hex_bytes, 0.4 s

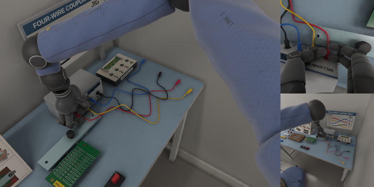R -241 721 544, 9 98 16, -44 18 -88, 2, tips 0 -13 158, 15 11 160, -15 13 160. Base. Camera 759, 0 73 68, 100 0 0

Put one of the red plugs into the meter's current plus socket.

8128037F1800800800E1B80071D8618008D78428008CC84D800800800
